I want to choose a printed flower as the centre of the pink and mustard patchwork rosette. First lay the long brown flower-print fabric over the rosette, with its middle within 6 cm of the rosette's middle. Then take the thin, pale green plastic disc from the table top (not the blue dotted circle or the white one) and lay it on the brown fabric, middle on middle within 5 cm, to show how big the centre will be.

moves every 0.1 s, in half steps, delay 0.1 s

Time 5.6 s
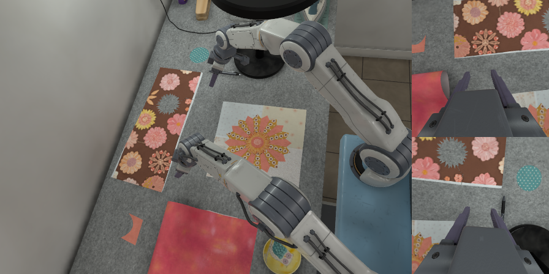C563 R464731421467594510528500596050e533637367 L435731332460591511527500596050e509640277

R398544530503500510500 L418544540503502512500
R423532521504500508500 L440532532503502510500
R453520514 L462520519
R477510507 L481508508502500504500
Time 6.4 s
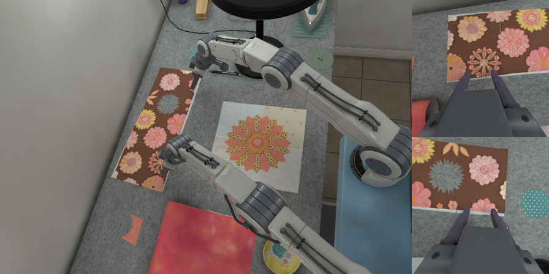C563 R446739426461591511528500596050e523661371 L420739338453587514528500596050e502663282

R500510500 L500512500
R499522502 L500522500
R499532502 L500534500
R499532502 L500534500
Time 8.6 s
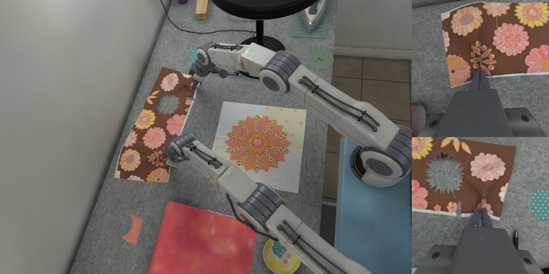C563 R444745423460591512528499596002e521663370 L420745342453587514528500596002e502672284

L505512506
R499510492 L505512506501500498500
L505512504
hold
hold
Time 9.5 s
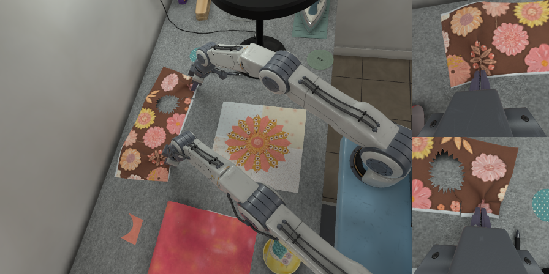C563 R444745422461591512529499596002e521662369 L420745343452587514528500596002e502674285

R527408491498498499500 L527408491500500497500
R535386491 L534384489
R540378491 L540376488
R549376493 L551374489
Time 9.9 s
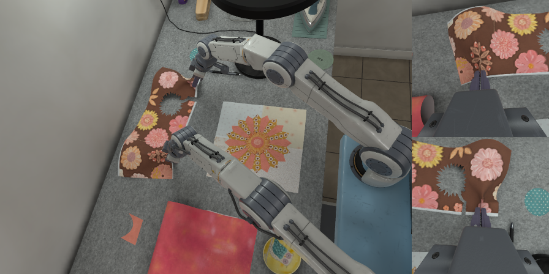C563 R447734420461591511528500596002e524651368 L424734342454588514528500596002e504660284

R561376494 L563376491
R576380496 L579382493
R589388496 L591388495
R604404500498498499500 L606404497501498498500
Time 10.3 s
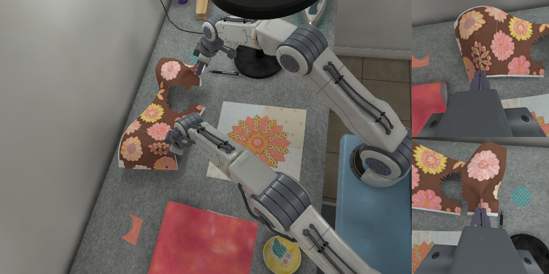C563 R456714420461591511528500596002e532635364 L434714341454588514528500596002e512641280

R616424501 L620422499
R627446503 L631446501
R637462503 L643464502498498499500
R643474502500498500500 L647476500
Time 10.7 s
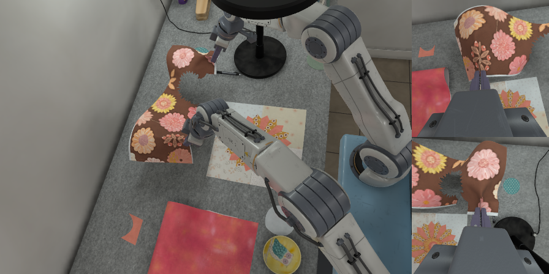C563 R474700420461592510527501596002e545621360 L452700341454588514527499596002e524625276

R647482503 L650482503
R647488500 L651486498
R646492498 L651492496
R647496493 L651496491500498500500
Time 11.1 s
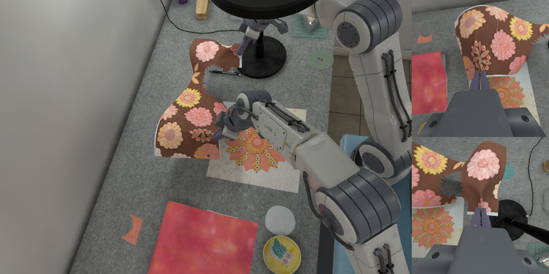C563 R497697421461591510526501597002e558612356 L475697342454588513527500596002e537616272

R647500490 L650502490
R645506486 L648506486
R639512481 L640512483
R616528469 L617528470
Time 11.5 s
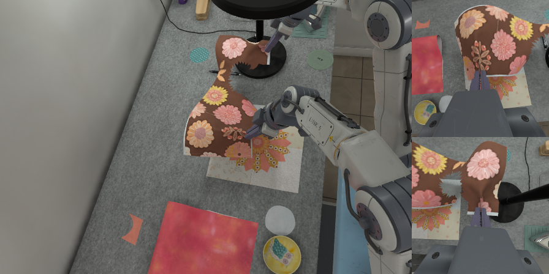C563 R521696420461591510526501597002e569607352 L500696341453588513526500597002e549610269

R588546455 L588546455
R554570441 L554570438
R529586431 L527586430
R505598428 L505600428
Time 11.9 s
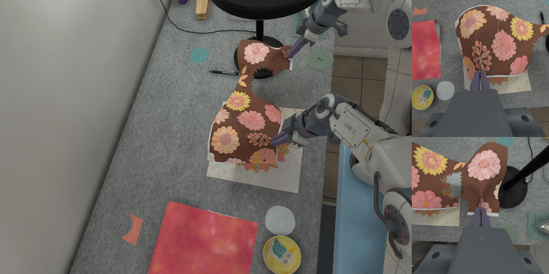C563 R537703414461591510526501597002e575604348 L516702335453587513526500597002e555608265

R491606430 L490606429
R481612437 L481612437
R478614447500498500500 L479614446
R481612460 L482614458
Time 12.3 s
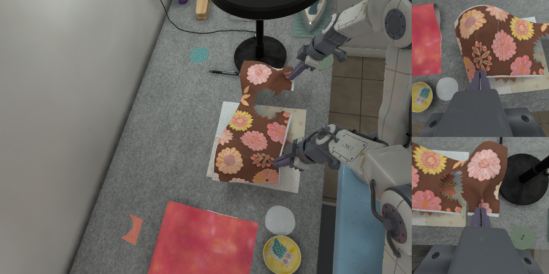C563 R537719403461591510526501597002e574605350 L516719324453588513526500597002e554609267

R486608469 L486610469
R493598479 L492598478
R497584485501500498500 L495584486
R499562492 L501562493
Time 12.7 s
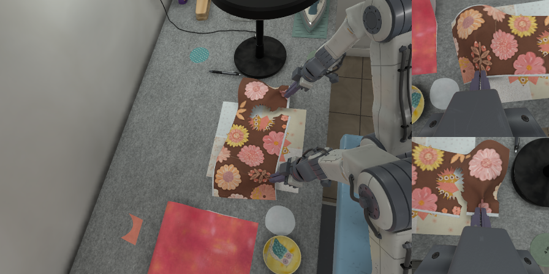C563 R534737397461591509525501597002e568612361 L513737318454588513526500597002e550615277

R501540496 L500540497
hold
R502508501 L500508500
hold
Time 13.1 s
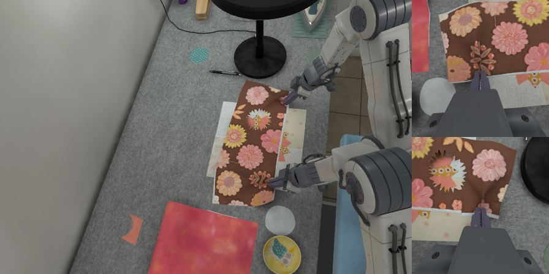C563 R534745396461592510525500597002e566617367 L513745317454588513526500597002e548621282

hold
hold
R500502500
hold
R500504500 L500504500
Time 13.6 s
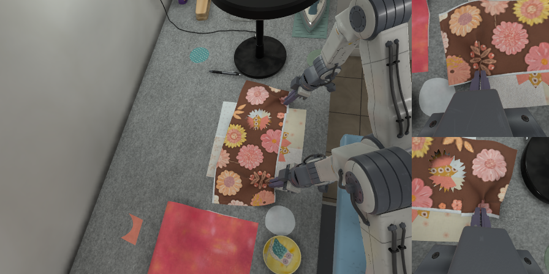C563 R534745396461591510525501597002e566617368 L513745317454588513526500597002e548621283

R500506500498500499515 L498506499500500500515
R500504503 L500506497
R501504506498500499533 L499504494498500499525
R503504512 L499504489
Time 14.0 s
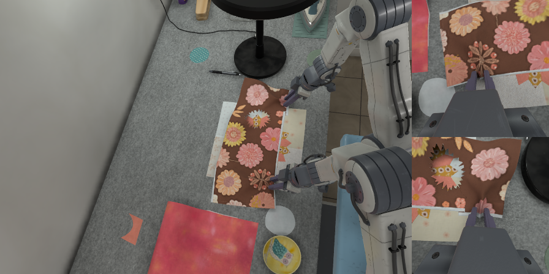C563 R534745396461592509525501597034e566617368 L513745317454588513526499597035e548621283

R505504516500500500518 L495504484498500499517
R507504523 L494504478
R507504523 L493504477
R506504522 L493504479
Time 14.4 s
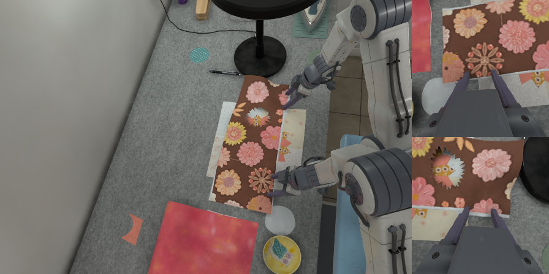C563 R535745398461592509525501597052e567618368 L513745315454588513526499596052e548620282

R504506518 L494504482
R503506512
hold
hold
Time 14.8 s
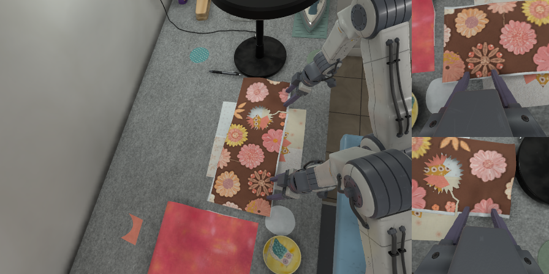C563 R535745400461591509525501597052e567618369 L512745313454588513526499596052e547620281

hold
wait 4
R500490503 L498490496
R502474504498502499490 L499474494
R505454509497508500490 L499448494
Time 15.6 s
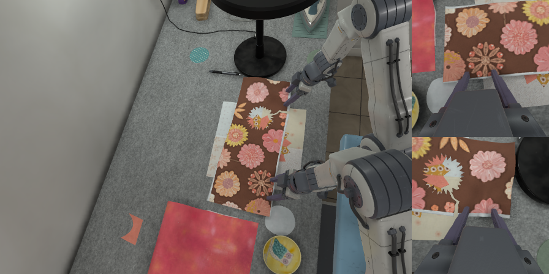C563 R535745401461592509525501597052e567618369 L512745312454588513526500596052e547620281

R512442517493514502490 L499432492
R524448531486526502500 L497428488
R535460543479534504490 L495430484500500500497
R545470550476542504500 L496434479500500500497
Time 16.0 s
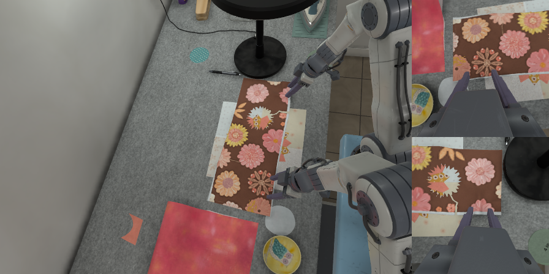C563 R537737404461592509533505594025e570614364 L512735311454588513526500596051e549613273

R548474555474544505490 L494436478
R548476555474546505500 L496438476
R547474557474546505493 L493438477
R545474556474546505500 L496438476
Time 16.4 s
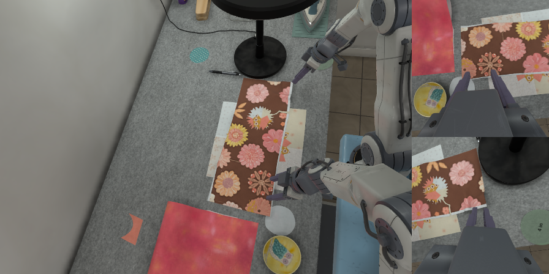C563 R545732413460592505554519582005e575614366 L511724307454588513526500596049e551607263

R545476556474546505495 L496438476
R545478556474546505500 L496440476
R547482557474546505500 L494446475
R549496558474546505500 L494462475
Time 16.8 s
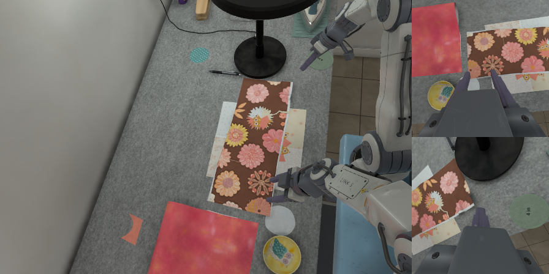C563 R552728422459591502572531562000e580617370 L510714304454588513526500596049e553602252

R547512560474546505500 L494480475
R547528560474546505500 L493496477
R549538561475546506500 L493506477
R549542561476546504500 L494512475
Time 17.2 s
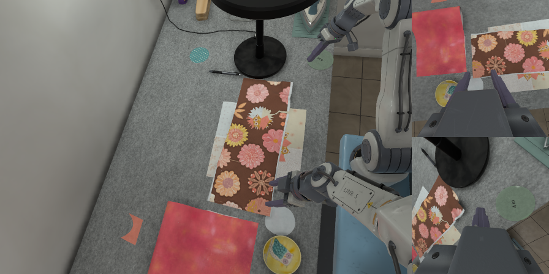C563 R559730432457590499584541536000e584623376 L509711300454588513526500596049e555600245

R549542561476546504500 L496512476
R542536553479540504500 L496512479
R532530540482530504500 L495508484
R520518526490518503500 L496506489
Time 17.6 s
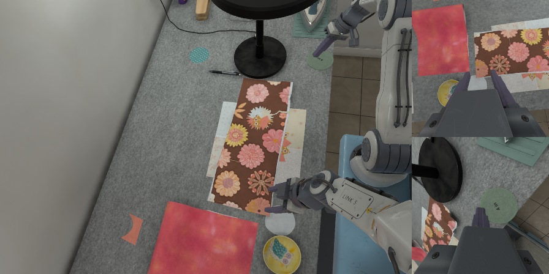C563 R567736441454589498588546509000e589633384 L508713296454588513526500596049e554600244

hold
hold
R502500501500502500500
R500500500
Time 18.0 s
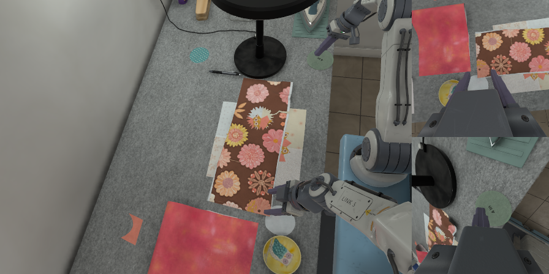C563 R568738444453588498588547503000e591637387 L508713295454588513526500597049e554600244

hold
hold
R500506500
R500514500
R500526500
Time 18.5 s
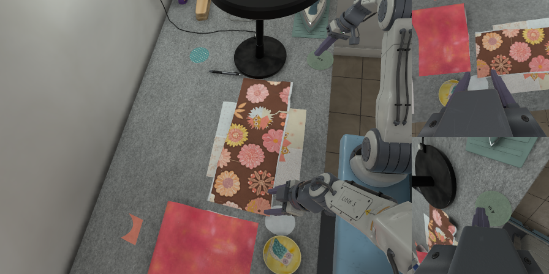C563 R568739443453588498588547503000e591637387 L508713295454588513526500597049e554600244

R500532500
R498532499
R500528497503498500500
R503518490
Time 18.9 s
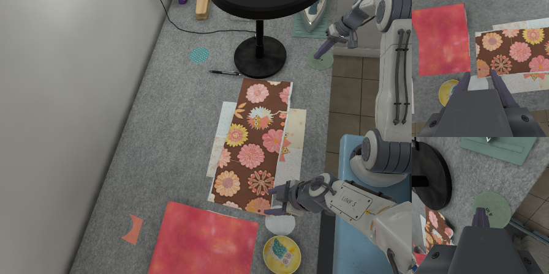C563 R568743444453588498588547503000e591640388 L508713295454588513526500597049e554600244

R506510477
R512504459
R516504441
R517504430
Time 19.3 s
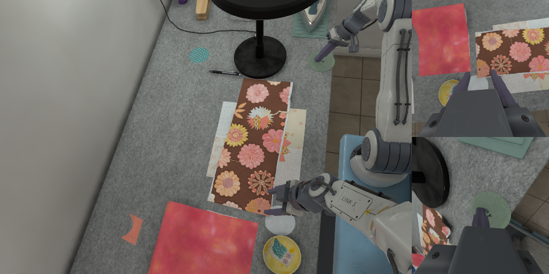C563 R569745440453588499588547504000e592639388 L508713295454588513526500597049e554600244

R518504428
R515504435
R512504449
R507504468
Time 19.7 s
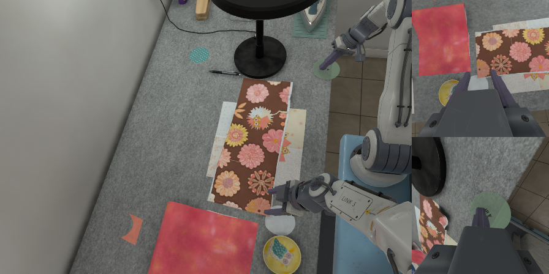C563 R572745430453588499588547504000e594633384 L508713295454588513526500597049e554600244

hold
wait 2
R501494496
R501484496497500500500
R508474496498500509500
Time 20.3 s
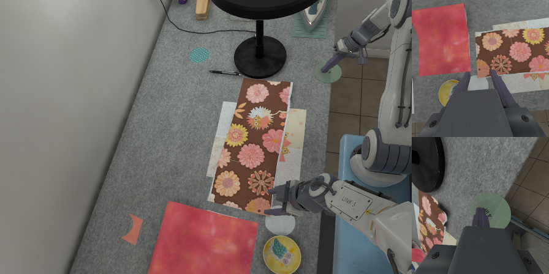C563 R573744427453588499588547504000e594631382 L508713295454588513526500597049e554600244

R521468499500500520510
R544470499500500533507
R565472498498500544500
R578480495499500550504
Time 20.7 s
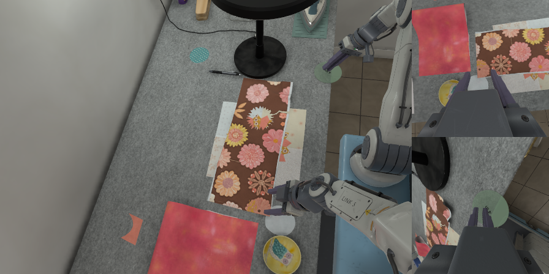C563 R576740427446584498584554504008e598631381 L508713295454588513526500597049e554600244

R579486496499500553517
R564500496499500553500
R547510498499500553510
R531518499498500554500
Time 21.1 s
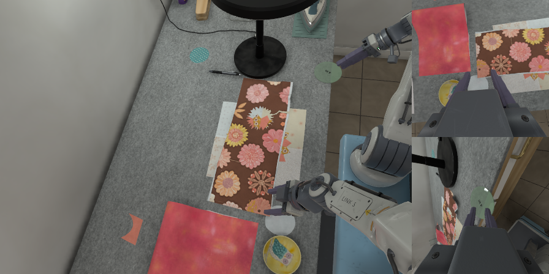C563 R588738426425566497566575503021e614642383 L508713295454588513526500597049e554600244

R526522500499500553505
R523522500499500553500
R520524500499500553500
R510522500499500553500
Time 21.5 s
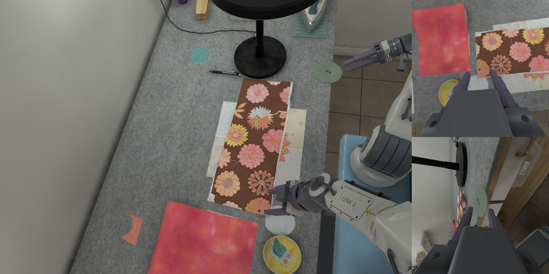C563 R592741426409541496541591502036e624661386 L508713295454588513526500596049e554600244

R500522500498502552500
R494520498499502547500
R491516498499500537500
R494512498500500526500
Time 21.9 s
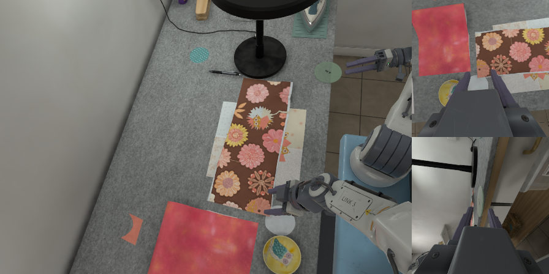C563 R593744427401514496514599501036e628683386 L508713295454588513526500596049e554600244

hold
hold
hold
hold
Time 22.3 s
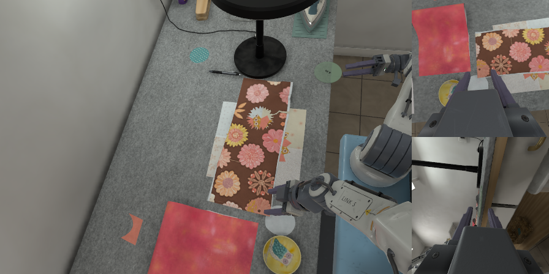C563 R593746426400503496503600501036e628692385 L508713295454588513526500597049e554600244

R492500501498500499496
R482500501498500499492
R466498501
R457498500
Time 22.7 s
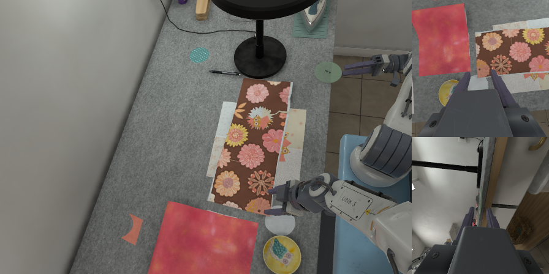C563 R590746426400503496503600500028e627691386 L508713295454588513526500597049e554600244

R457500500
R466500499
R477500500
hold
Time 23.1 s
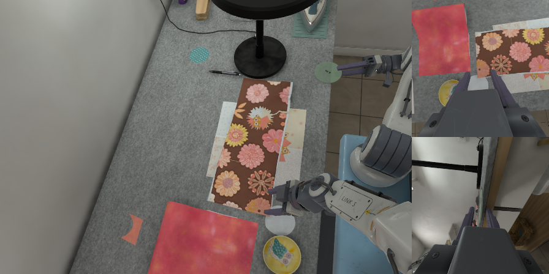C563 R584746426400503496503600500028e624687388 L508713295454588513526500597049e554600244

hold
R500500500500500500472
hold
hold
